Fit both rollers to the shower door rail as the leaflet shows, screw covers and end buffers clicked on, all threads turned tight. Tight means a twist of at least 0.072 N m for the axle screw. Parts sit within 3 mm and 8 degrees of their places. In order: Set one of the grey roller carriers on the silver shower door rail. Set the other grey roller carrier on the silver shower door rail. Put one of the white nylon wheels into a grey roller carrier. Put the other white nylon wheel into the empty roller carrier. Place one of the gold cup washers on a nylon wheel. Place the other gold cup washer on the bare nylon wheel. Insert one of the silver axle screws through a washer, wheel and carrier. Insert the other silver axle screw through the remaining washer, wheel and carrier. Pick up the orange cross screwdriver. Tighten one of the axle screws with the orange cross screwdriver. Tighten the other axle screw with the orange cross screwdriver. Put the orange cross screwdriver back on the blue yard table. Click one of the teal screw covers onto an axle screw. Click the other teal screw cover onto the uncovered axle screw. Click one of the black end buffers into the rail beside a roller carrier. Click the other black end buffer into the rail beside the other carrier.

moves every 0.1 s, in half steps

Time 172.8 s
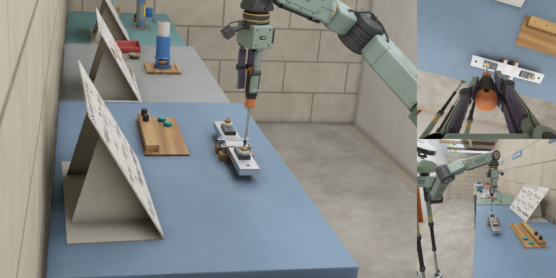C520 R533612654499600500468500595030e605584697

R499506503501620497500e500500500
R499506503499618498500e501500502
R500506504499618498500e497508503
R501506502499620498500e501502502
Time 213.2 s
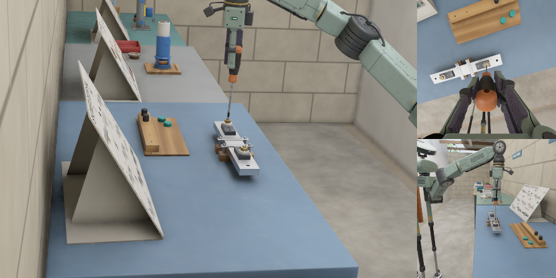C520 R523611706500600500500500600030e605588701

R501500497500382500500
R502498499500384500500
R502498499499384498500
R502500499500384500500e501500502
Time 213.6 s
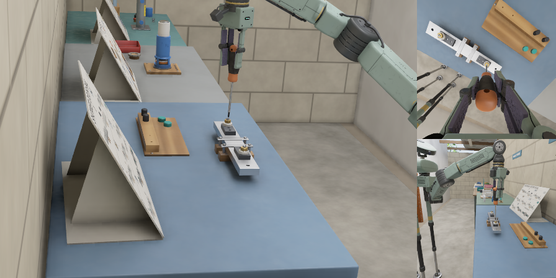C520 R524610705500600500424500565030e604590701

R502502499500382500500
R503500501500384500500
R503500501500384500500e503496501
R501500502500382500500
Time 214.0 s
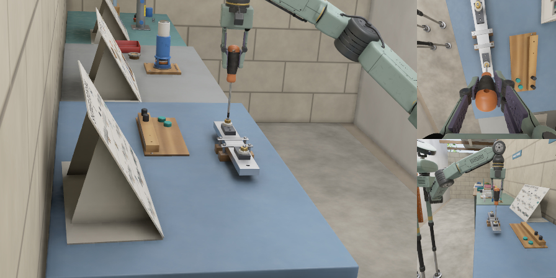C520 R524611705500600500401500486030e605590702

R503498501500384500500
R501500502500392500500e500500500
R500506500502432499500
R500510500502472499500
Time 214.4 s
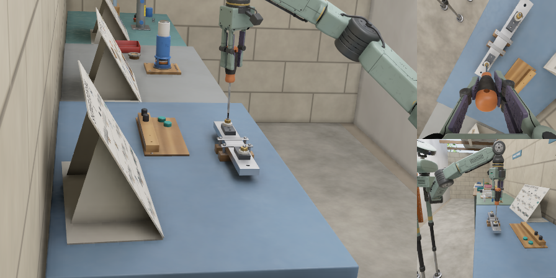C520 R524611705500600500428500430030e605590702

R500510500
R501506502
hold
hold
R498504501500548500500
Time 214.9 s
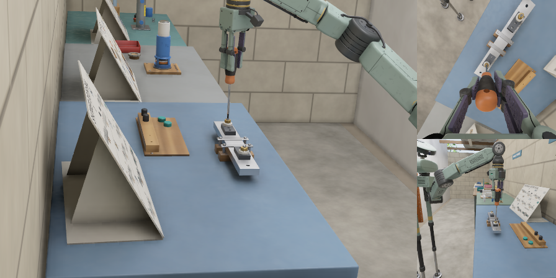C520 R524612705500600500429500430030e606591703

R498504501500596500500
R498504501500616500500
R498504501500620500500
R498504501500618500500
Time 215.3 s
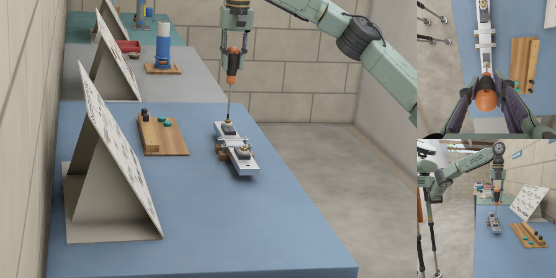C520 R524612705500600500400500498030e606589702

R498504501500618500500
R498504501500622500500
R498504501500618500500
R498504501499620498500
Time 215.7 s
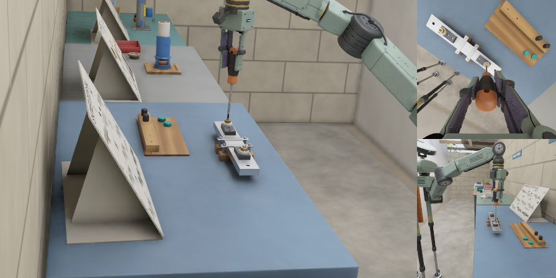C520 R524612705499600500433499574030e607587701

R498504501499620498500
R499504503500620500500e506484493
R499504503500620500500
R499504503499620498500
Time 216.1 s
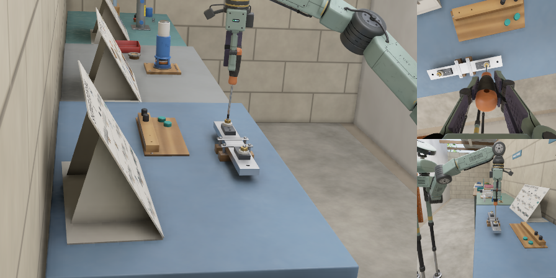C520 R523612706499600500513500599030e607584700

R498504501499612498500
R500500500500476500500
hold
hold
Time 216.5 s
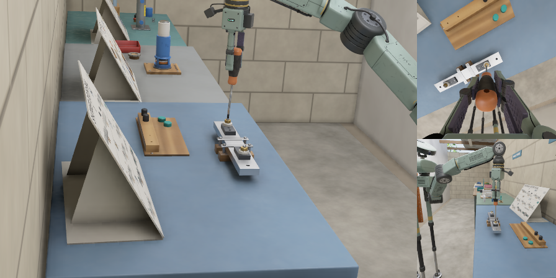C520 R523612706500600500525500597030e607584699

hold
hold
hold
Re496512506
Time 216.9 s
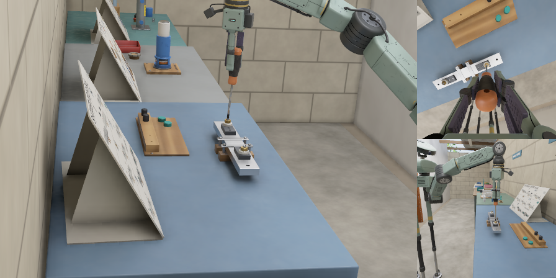C520 R523612706500600500523500597030e607584699

Re492524512
Re488530514
R500500500e488530512
R499492498e490520502
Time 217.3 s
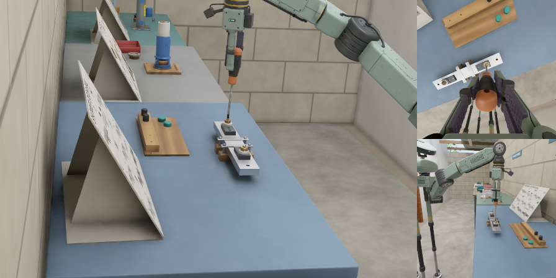C520 R523612706500600500523500597030e605590702

R500476496501500502500e495494489
R502466480502502506500e511474491
R504470448508508514500e534472508
R507482413512514523500e551478524
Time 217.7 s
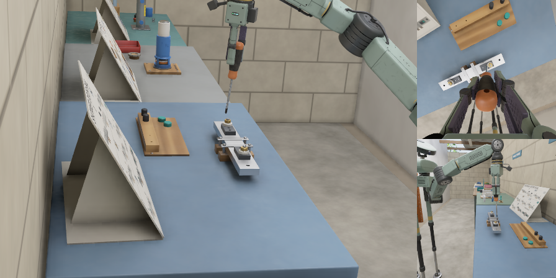C520 R524606698492600505527498596030e607587701

R510496383513520531500e546498533
R510506362511522537500e526516530
R508516354511524541500e505518517
R508526352512524540500e488506496
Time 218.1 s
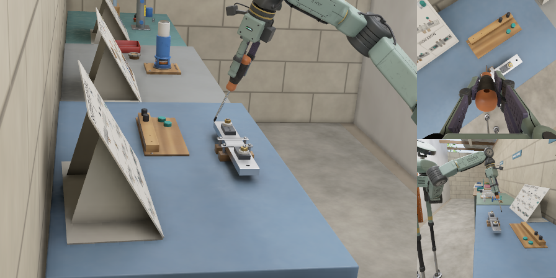C520 R526608669467593518543498590030e614588707

R507534345514522538500e459504474
R507542339516522534500e433496443
R505550335519524529500e406496409
R504552332522524526500e399484373
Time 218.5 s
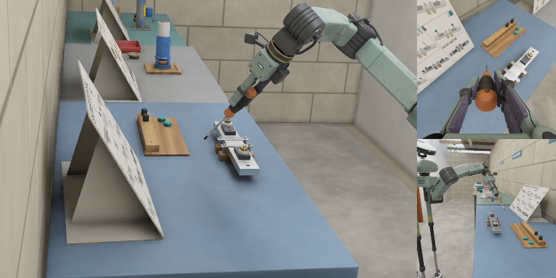C520 R527618635451579537558498581030e600587695

R504552342522524521500e409480349
R505554351524522516500e419488332
R504556358526520511500e430504321
R503558367526520506500e457500314
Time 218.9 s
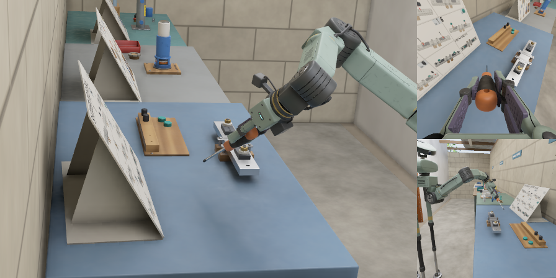C520 R528630604452564559572490569030e583585660

R504560375525518507500e483498314
R504558386523516508500e503506321
R503556399522514506500e517518333
R503550419518510506500e521526363
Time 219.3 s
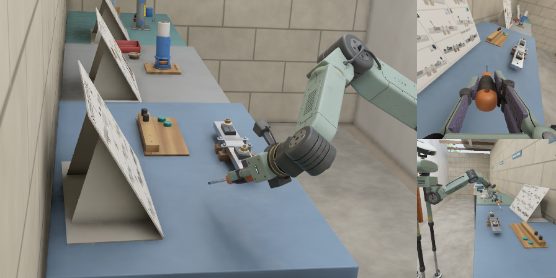C520 R529642581458550576581483556030e582587621

R502544438512506504500e518530397
R501540461508504503500e511528433
R499532477505502502500e505524459
R500518489e501514482
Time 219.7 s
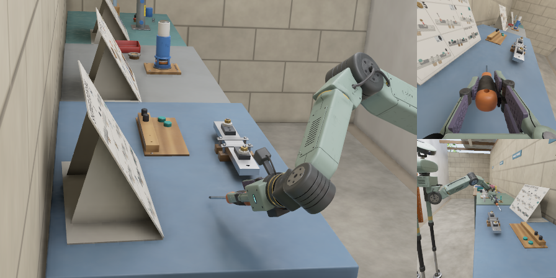C520 R529649573459544580583481553030e585593605

Re500504496
hold
hold
hold
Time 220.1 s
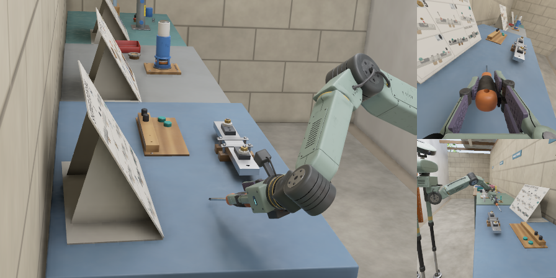C520 R529650573459544580583481553030e585593604

R504516498500502500500
R508530494
R512540493
R512544493499500498500
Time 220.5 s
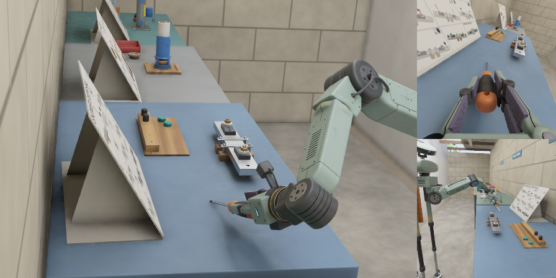C520 R531656572459543580583481552031e584596603

R509542496
R510538498
R508532499
R506522498497500497500
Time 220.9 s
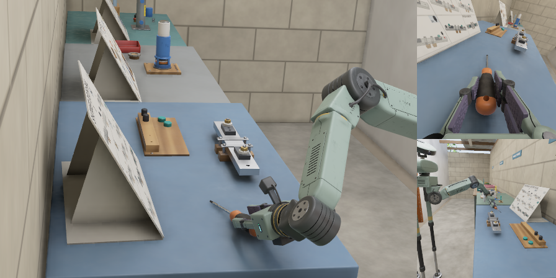C520 R533663572459543581583481552031e583600601

R504514498
R502506499497500497513
hold
hold
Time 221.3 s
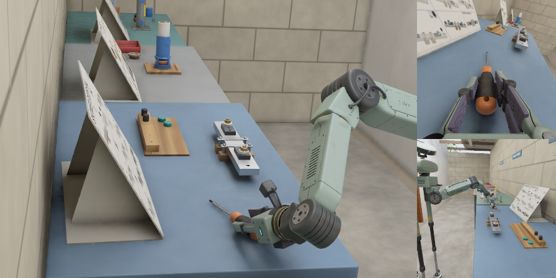C520 R533664572459544580583480553037e583601601

hold
hold
hold
hold
hold
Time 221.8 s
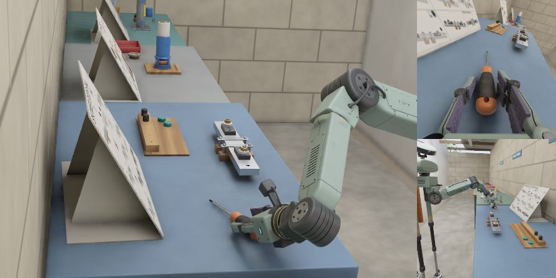C520 R533664572460544580583481553044e583601602

R500480500
R500462500
R500454500
R500460504497498499500
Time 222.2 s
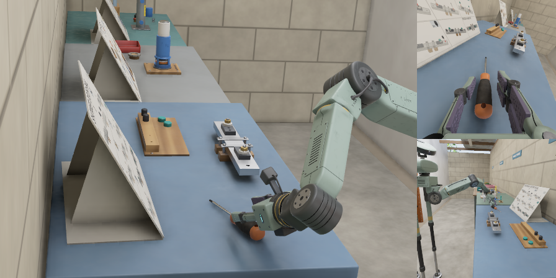C520 R533657572460545580583481553044e584597603

R501464517492492492500
R502466532487484484500e496448569
R503464544480476478500e487448609
R505464554474468474490e480462645
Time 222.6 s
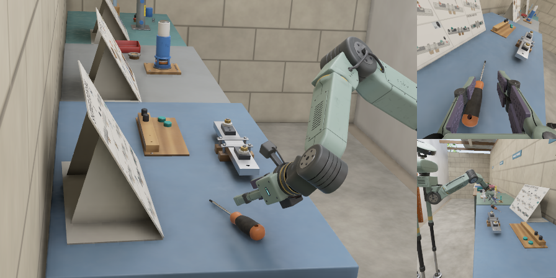C520 R533649579455558568572478566044e583587617

R506466560472462475500e483478663
R505466563473458477500e494488667
R506468560474458480500e502506662
R506470560476456484500e507530662
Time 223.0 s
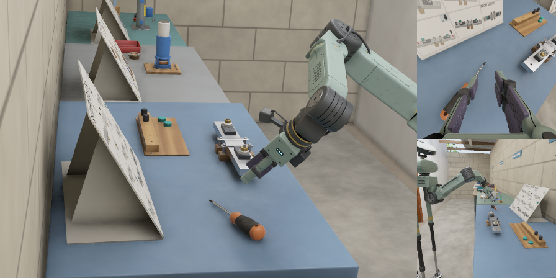C520 R535642592449577539544484588034e581584652

R504472557478458490500e512546649
R503476553480460493500e524540631
R503480544483466496500e531530606
R503484538486472497500
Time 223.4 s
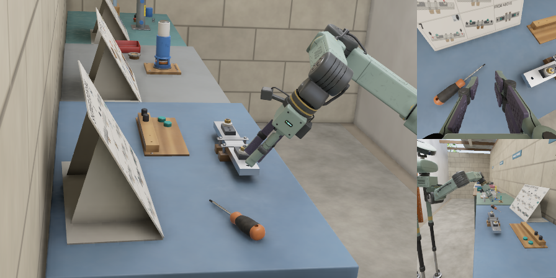C520 R536637602445582513517496598034e586592680

R503488527490480498500
R501492519493486499500
R500496511496492500500
R499498503500496500500
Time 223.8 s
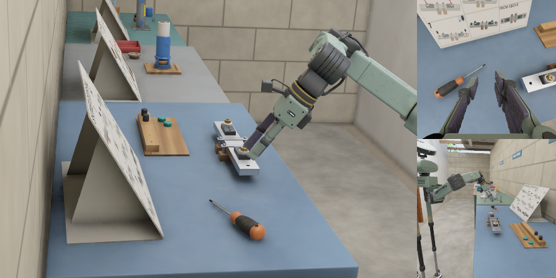C520 R536635606445583504508500600034e590596690

hold
hold
hold
B501497500
B502492500
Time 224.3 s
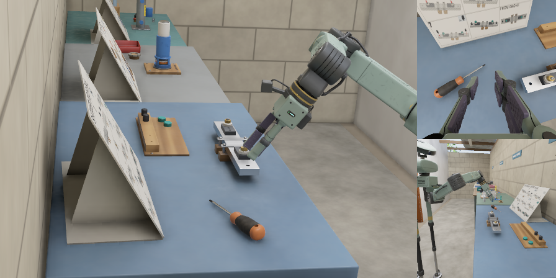C520 R536635606445583505508500600034e590596690

B503485500
B504479500
B506474500
B507470500
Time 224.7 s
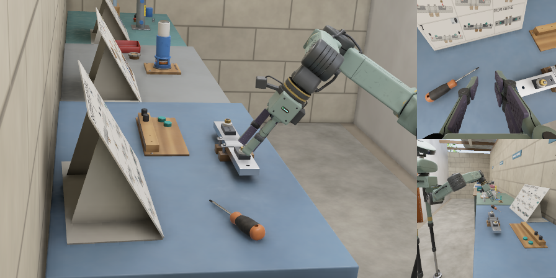C520 R533635613445583505508500600034e587596698

B508465500
B508461500
B509459500
B510458500
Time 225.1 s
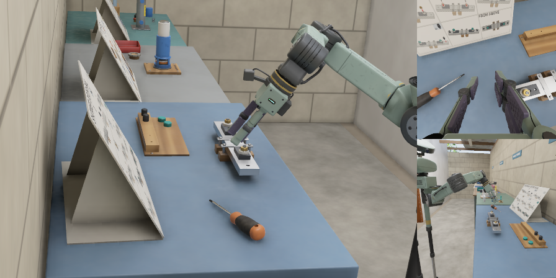C520 R526635628445583505508500600034e581596713

B510458500
B509458501
R501500502 B509460501
B508462500
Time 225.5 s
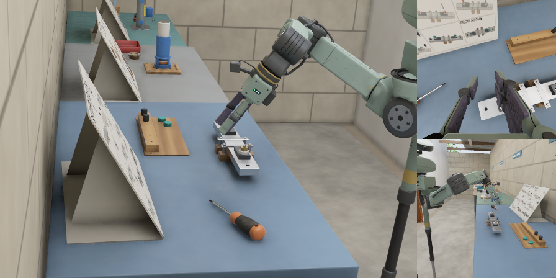C520 R519635645445583504507500600034e573596730

B508464500
B507468500
B506472500
B505477500
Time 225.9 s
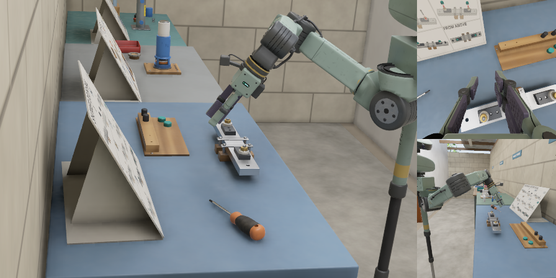C520 R514635658445583504507500600034e568596743

B504482500
B503489500
B501495500
hold
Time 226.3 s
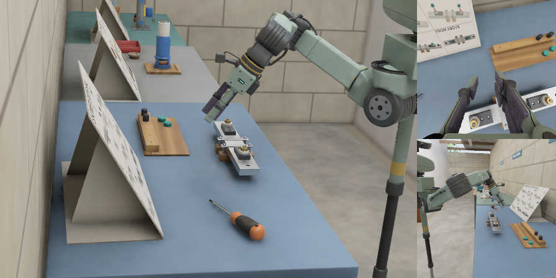C520 R512635663445583504507500600034e566596748

hold
hold
hold
hold
E514504
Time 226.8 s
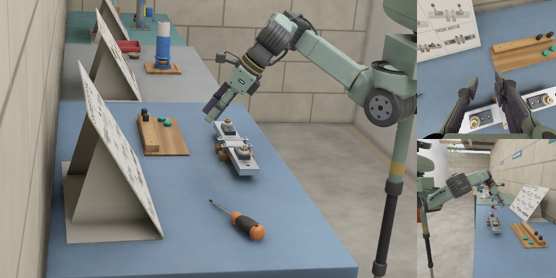C520 R512635663445583504507500600034e566596748

E542513
E576523
E600531
E605532
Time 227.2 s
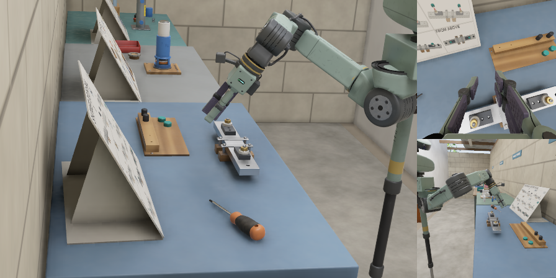C520 R512635663445583504507500600034e566596748

E589527
E556517
hold
hold
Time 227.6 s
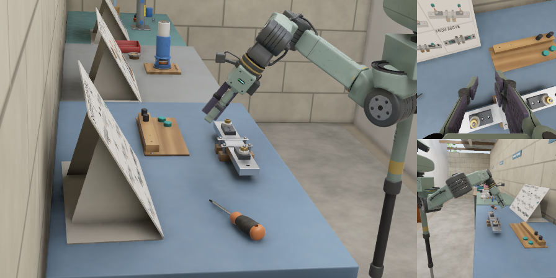C520 R512635663445583504507500600034e566596748

hold
hold
hold
hold
R492506521500502500500
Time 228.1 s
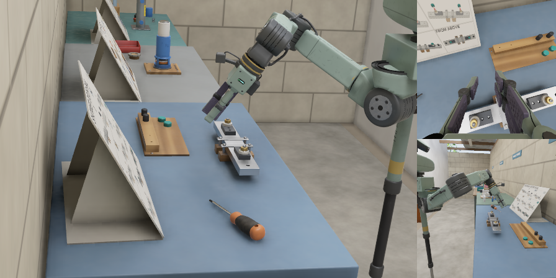C520 R512635664445583504507500600034e566596748

R484514548
R473524577500504502500
R468530596501506504500
R461532609502508502500
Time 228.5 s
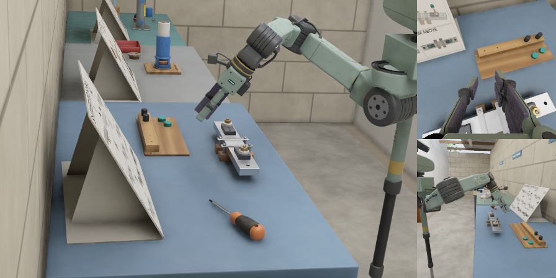C520 R506641681443582507511499599034e572601758

R461534613500508502500
R460534615500508502500
R461534613501508504500
R460534617501508504500
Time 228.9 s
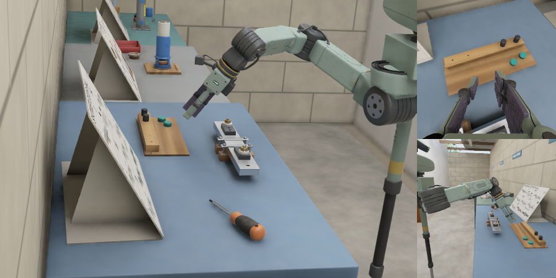C520 R497648705442581510517500599034e583609771

R461534611501508504500
R464532607
R468526592500506502500
R472524579500506502500
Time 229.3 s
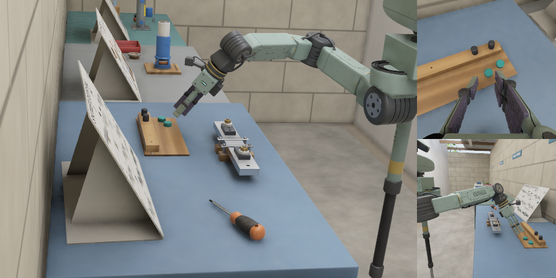C520 R489654727442580513522500598034e591616778

R477518561501504504500
R485512542
R491508529500502502500
R496504513
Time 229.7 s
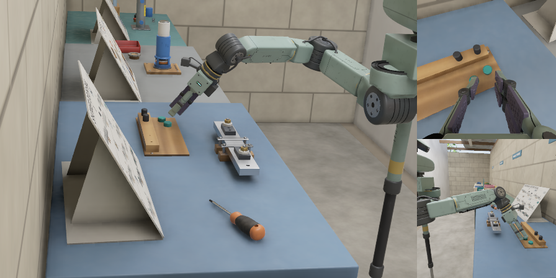C520 R486657735441579514523500597034e594619780

R499502506
hold
hold
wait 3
R492502501498500488500
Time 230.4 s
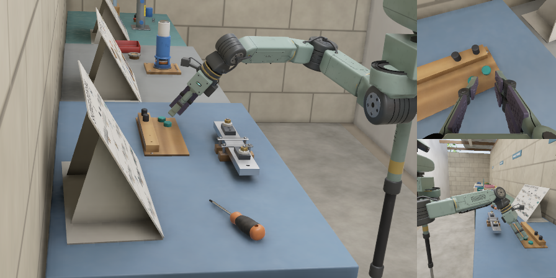C520 R486657735441580514523500597034e595620781

R485502504494500475500
R477504504490500462500
R473506506490502454500
R473506506490500454500
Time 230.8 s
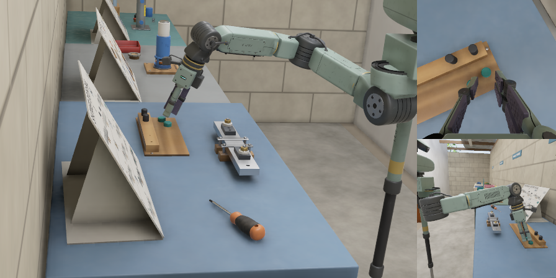C520 R481658736467594508524500597034e583616773

R479506505491500460500
R485504504493500470500
R486504502496500477500
R488506502495500479500
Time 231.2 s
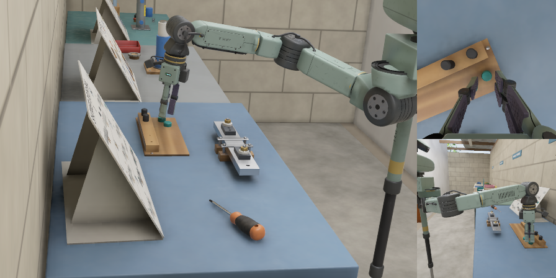C520 R478659737489599503523500597034e571615763

R489506502495500481500
R491510505497500483500
R491512503498500488500
R496518501
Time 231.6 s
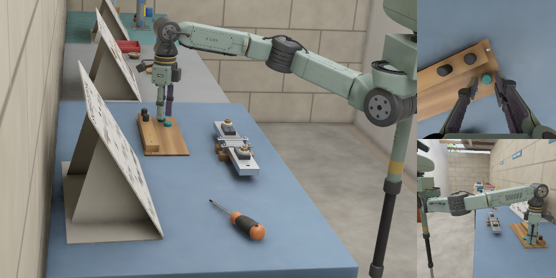C520 R476661738499600500523500597034e564616755

R498518500500500498500
R500512500
hold
hold
hold
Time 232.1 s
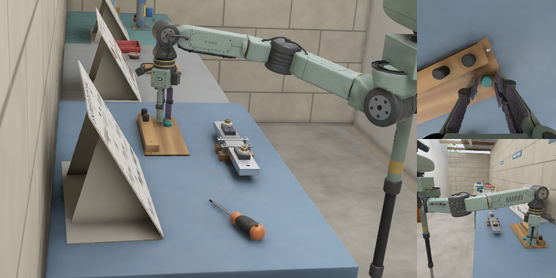C520 R476663738500600500523500597034e563617755

hold
R500500500500500500466
hold
hold
hold
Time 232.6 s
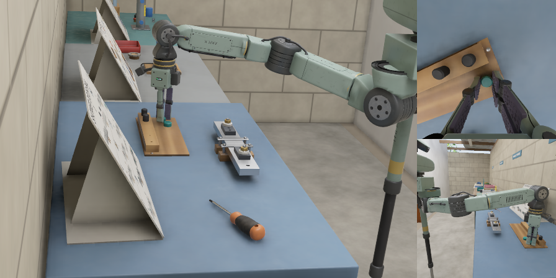C520 R476663738500600500523500597023e563617755

hold
hold
hold
hold
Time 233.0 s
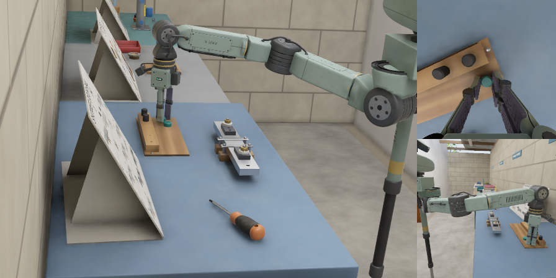C520 R476663738500600500523500597022e563617755

R502490500
R505470497
R521452485
R546446469
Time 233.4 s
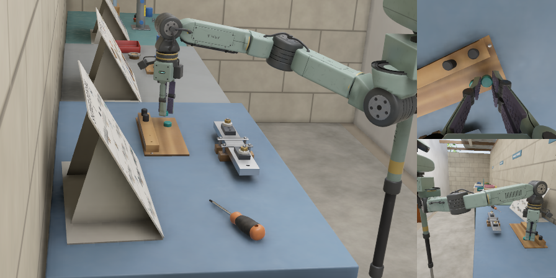C520 R479657735500600500523500597022e564614756

R571450453
R585458443
R594466437e553458535
R596472437
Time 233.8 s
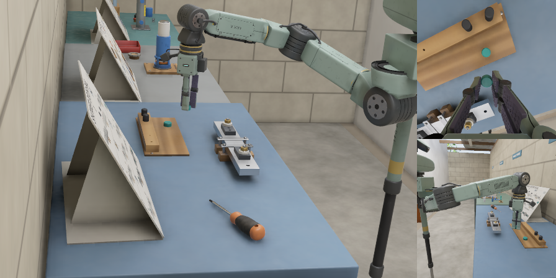C520 R497648723499600501523499597022e574608764

R596476437
R587482442
R573486452
R562490460
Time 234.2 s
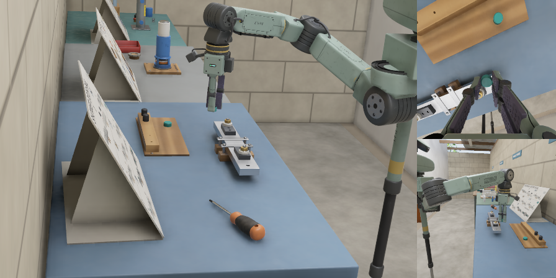C520 R513645713499600501523500597022e582602768

R553496464
R544500469
R535504475
R521510485
